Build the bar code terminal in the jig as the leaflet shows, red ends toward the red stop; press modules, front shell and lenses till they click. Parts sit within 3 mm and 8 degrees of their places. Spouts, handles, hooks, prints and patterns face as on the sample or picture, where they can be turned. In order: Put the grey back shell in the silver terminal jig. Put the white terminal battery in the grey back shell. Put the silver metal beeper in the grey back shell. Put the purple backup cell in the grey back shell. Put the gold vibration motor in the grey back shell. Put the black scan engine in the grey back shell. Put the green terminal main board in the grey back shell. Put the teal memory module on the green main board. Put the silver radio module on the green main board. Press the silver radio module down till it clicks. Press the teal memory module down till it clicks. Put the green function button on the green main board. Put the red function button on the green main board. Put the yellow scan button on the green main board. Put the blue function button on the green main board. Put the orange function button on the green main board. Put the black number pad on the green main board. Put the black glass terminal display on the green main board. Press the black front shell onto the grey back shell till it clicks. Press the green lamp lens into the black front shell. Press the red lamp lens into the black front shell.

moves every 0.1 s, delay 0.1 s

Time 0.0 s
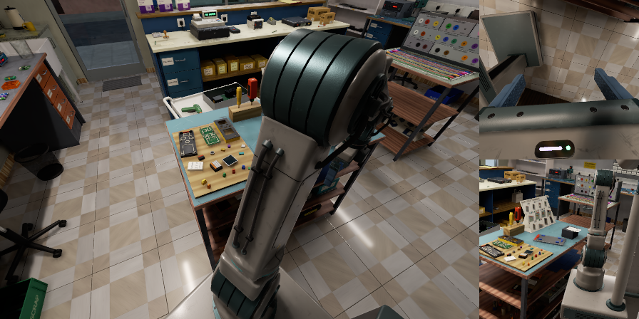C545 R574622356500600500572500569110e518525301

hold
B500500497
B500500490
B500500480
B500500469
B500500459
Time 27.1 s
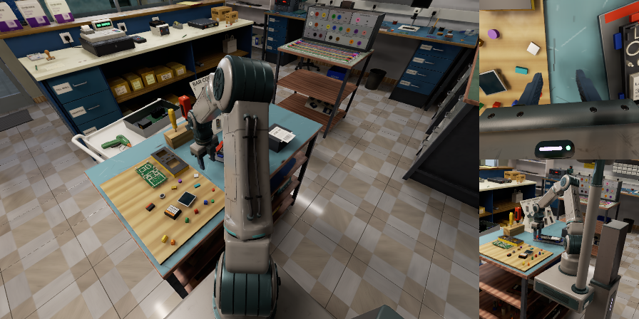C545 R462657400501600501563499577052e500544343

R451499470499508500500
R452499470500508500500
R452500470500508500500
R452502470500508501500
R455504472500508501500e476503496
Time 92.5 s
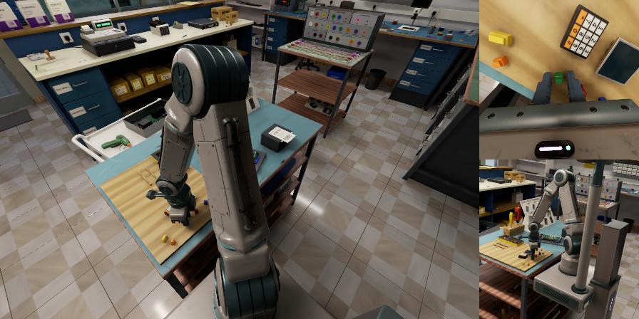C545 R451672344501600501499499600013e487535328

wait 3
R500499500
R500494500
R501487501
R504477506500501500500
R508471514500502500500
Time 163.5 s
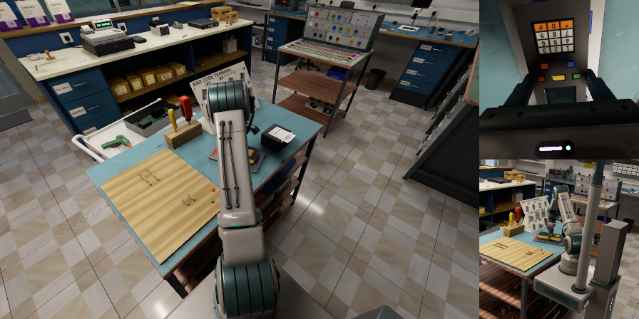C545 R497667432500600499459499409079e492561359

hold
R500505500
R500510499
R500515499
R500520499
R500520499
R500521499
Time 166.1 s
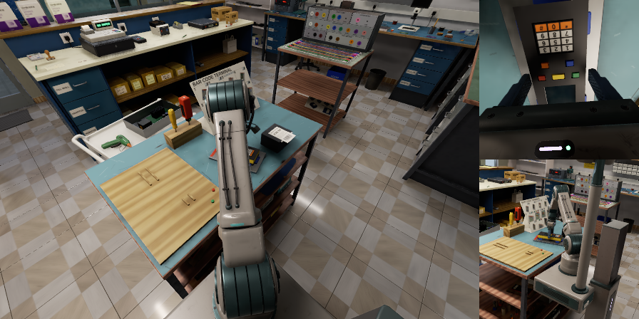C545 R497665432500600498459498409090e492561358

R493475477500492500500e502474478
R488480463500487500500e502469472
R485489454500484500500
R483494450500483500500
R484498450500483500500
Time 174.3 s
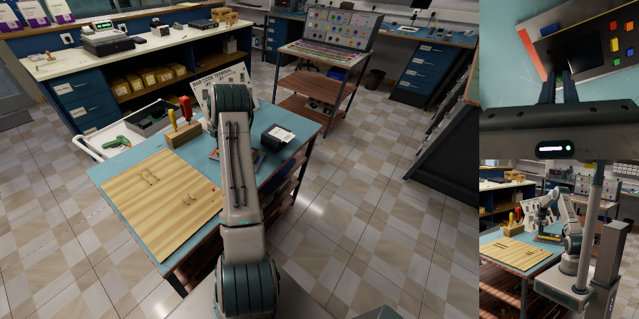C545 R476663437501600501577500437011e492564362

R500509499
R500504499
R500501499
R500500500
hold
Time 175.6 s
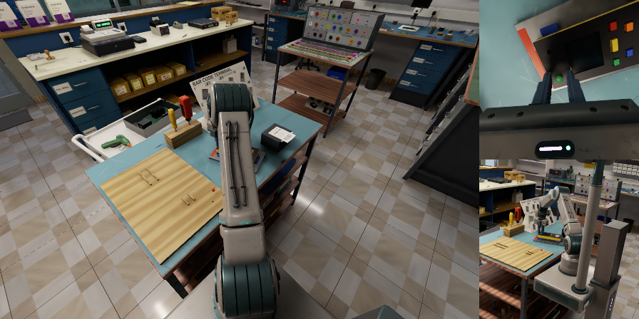C545 R477663436501600500578499437023e493563360

R500491500
R500485492
R499481479500497500500
R498483464500495500500
R497490452500493500500e506465470
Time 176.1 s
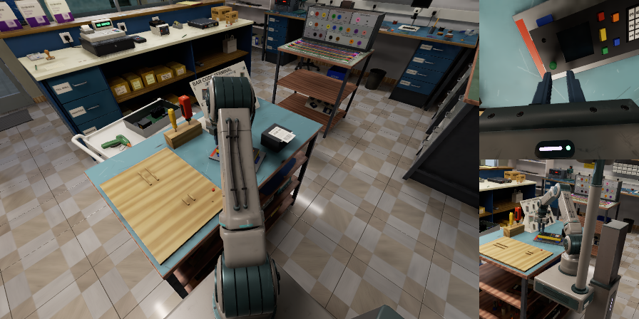C545 R476656430501600500580500439023e493557356

R497497446500492500500
R497501444500492500500
R497504443499492500500
R496506443499492500500
R497508448499492500500
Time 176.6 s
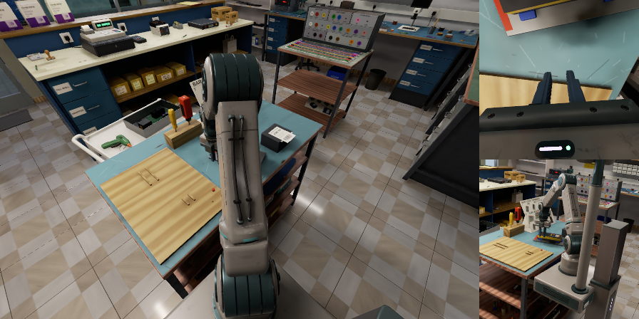C545 R474656401501600500588500452023e495541339

R498510454500493500500
R499512466500495500500
R499512480499497500500
R499510491
hold
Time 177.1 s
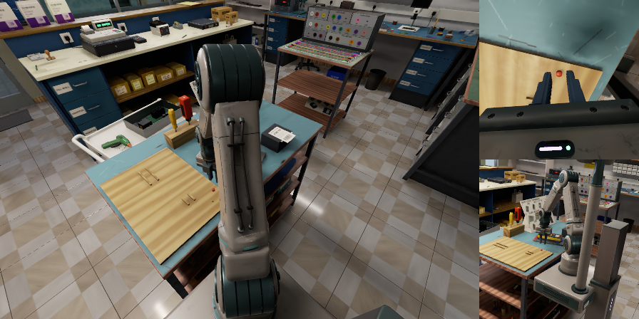C545 R473661382501600500592500460023e494535330

hold
hold
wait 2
R500501501
hold
hold
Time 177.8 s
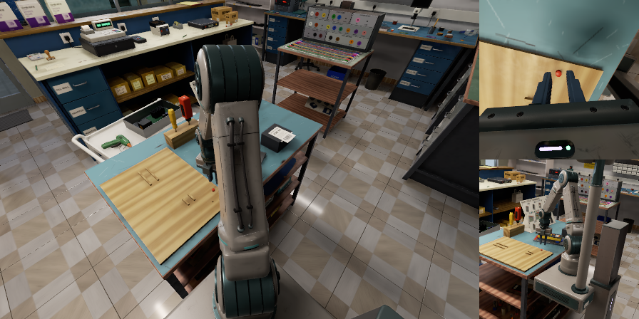C545 R473662382500600500592499460023e494535331

hold
R498505496
R495512492
R495516492
R497517495
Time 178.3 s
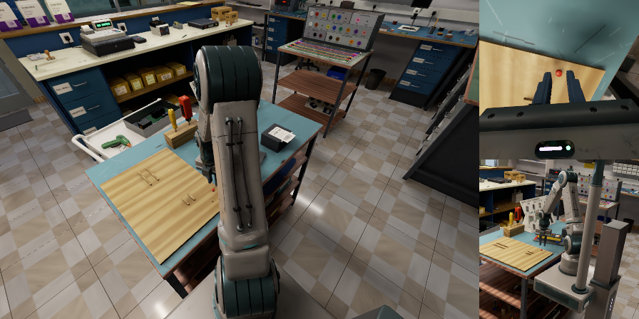C545 R472665381500600500592500460023e493536332

R499516498
R500514499
R500510500
R500506500
R500503500501500499500
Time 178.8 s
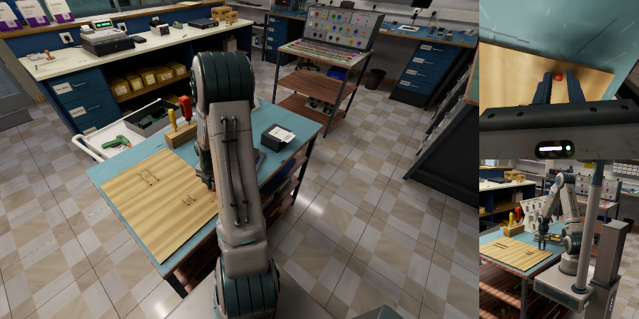C545 R472672379500600500592499460023e490539337

hold
R500500500500500500500
hold
hold
R500500500500500500477
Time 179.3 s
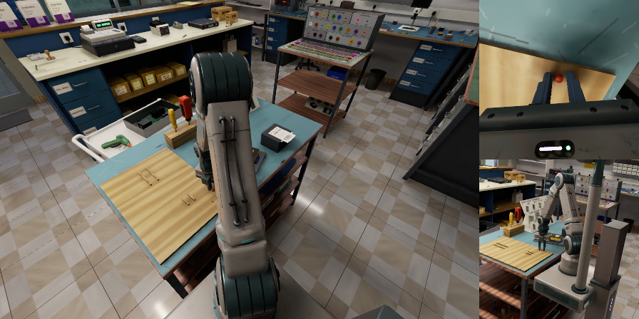C545 R472673379501600500592499460023e490540337

hold
hold
hold
hold
hold
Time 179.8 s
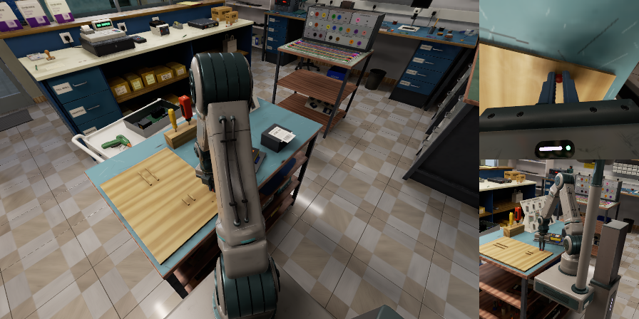C545 R472673379501600500592499460010e490540337

R500499500
R500495500
R500489500e506494493
R500479503e509491488
R501472509
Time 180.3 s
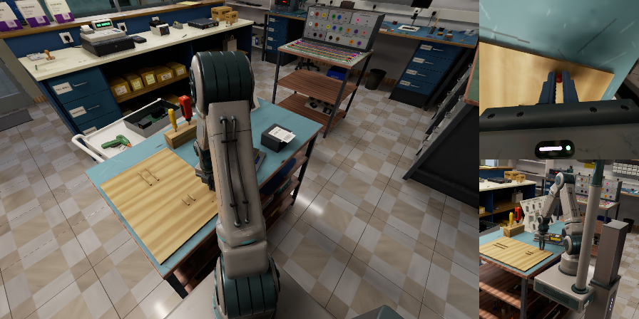C545 R472671379501600500592499460010e491539335

R503470523
R505472537
R507479548
R508487553
R508494555500501500500
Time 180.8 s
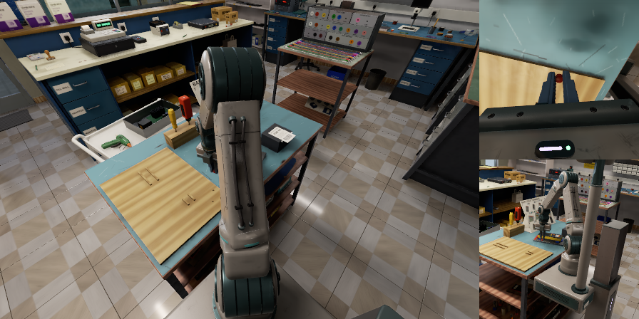C545 R474656394501600500592499460011e495537334

R507497555
R507498555
R508498555
R508500554
R507502552
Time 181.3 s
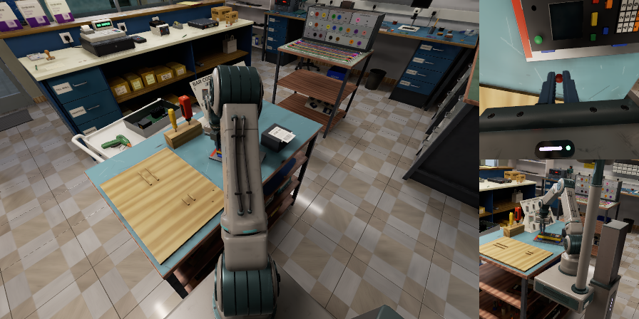C545 R478654424501600499591499459011e496551351

R506505544
R505507534
R503509522
R501509511500501500500
R500506504
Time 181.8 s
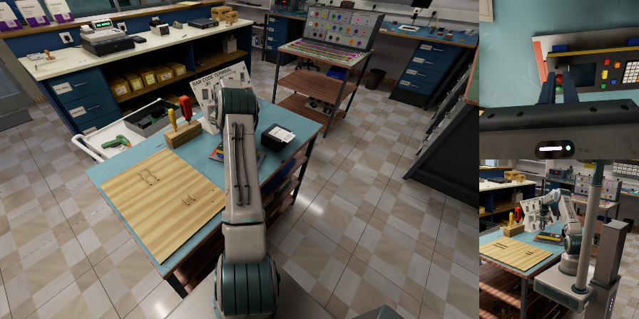C545 R481657444501600499591499459011e496568363

hold
hold
hold
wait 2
R500499499
hold
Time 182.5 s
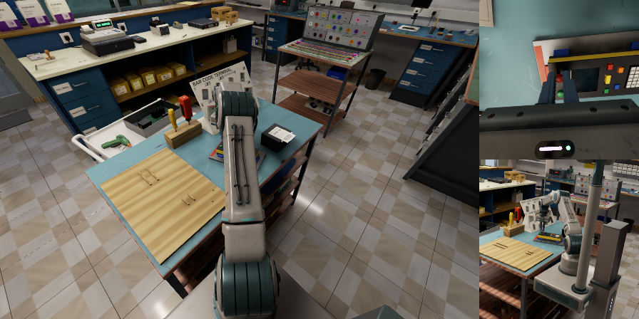C545 R481659445501600499591499458011e496570365

hold
hold
R499502501
R499505501
R499506500
R500504500
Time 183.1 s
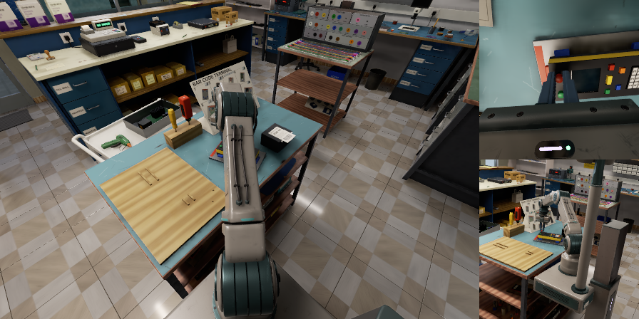C545 R481660446501600499591499458011e496571365

R500503500e505501501
R500503500e505501501
R501503500e502501501
R500503500e500501500
R499503500e499501500
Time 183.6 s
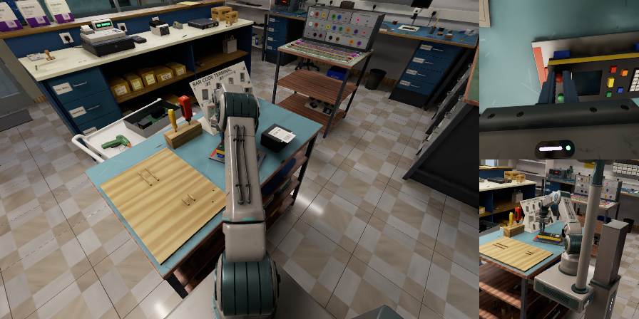C545 R481662446501600499591499459011e497572365

hold
R500501500
hold
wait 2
R500505500
R500509500
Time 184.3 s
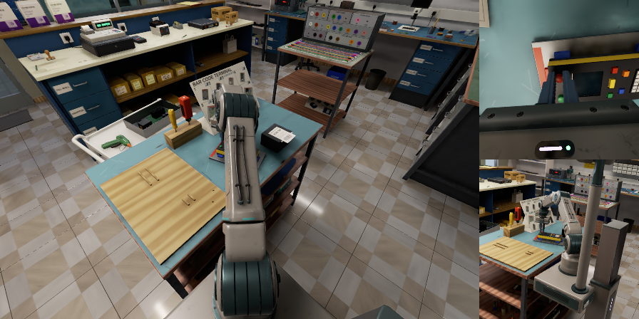C545 R481663446501600499591499459011e497572366

R500513499500499500500
R500518499
R500519499499500500500
R500520499
hold
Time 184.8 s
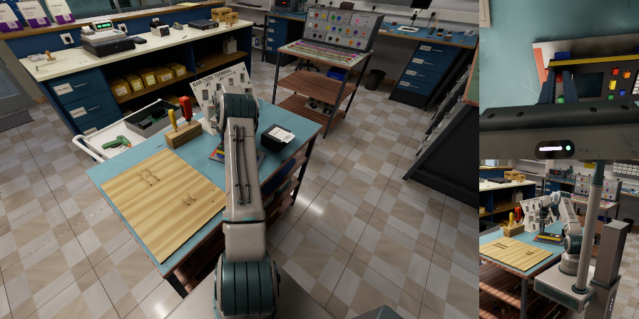C545 R481663447500600501591500459011e496573367

hold
R500515499
R500509499
R500505499
R500501499
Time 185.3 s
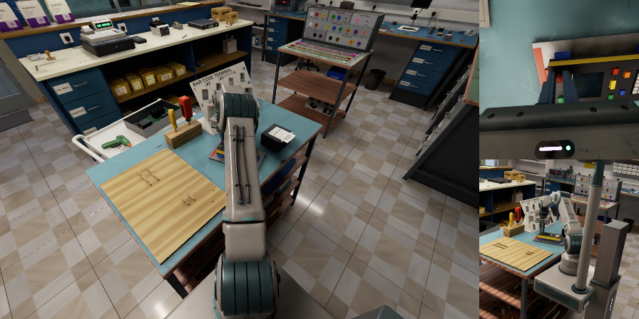C545 R481663446501600500591500459011e497572366

R500500499
hold
hold
hold
R500500500500500500540
R500500500500500500540
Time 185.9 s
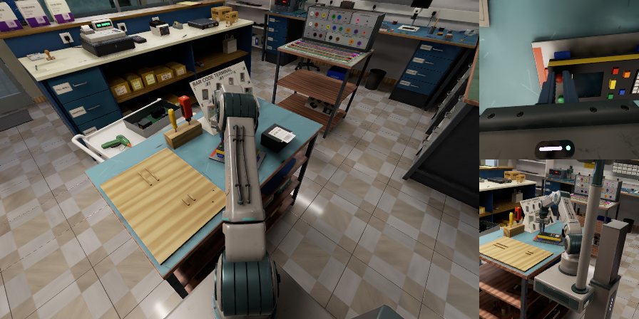C545 R481663446501600500591499459012e497572366

R500500500500500500540
R500500500500500500529
hold
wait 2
R500499500
R500496500
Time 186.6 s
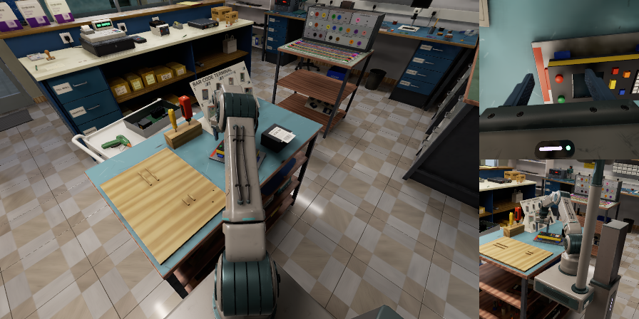C545 R481663446501600500591499459080e497572366

R500492500
R500483500
R500472500
R501461499
R502454498
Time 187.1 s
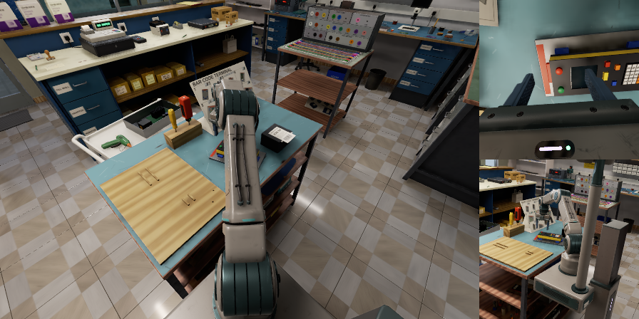C545 R481654446501600500591499459080e497569364

R506455495
R511465490
R514478489
R513491490
R509499493
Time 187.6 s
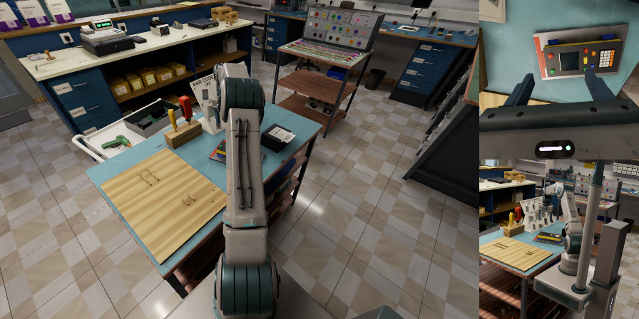C545 R486635442501600500591500459080e499559358

hold
R501500499
hold
hold
hold
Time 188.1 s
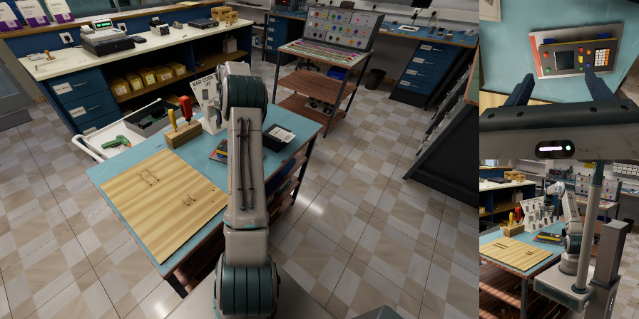C545 R487635440501600500591499459080e500557356

hold
hold
hold
hold
hold
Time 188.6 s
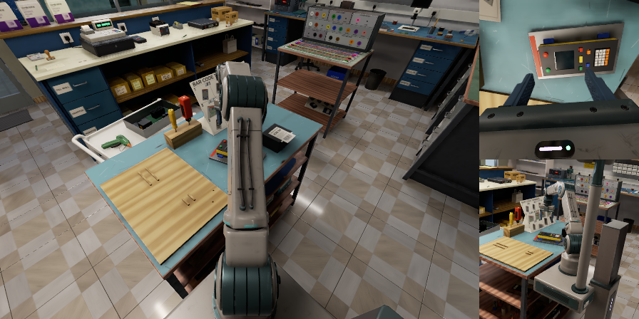C545 R487635440501600500591499459080e500557356

done
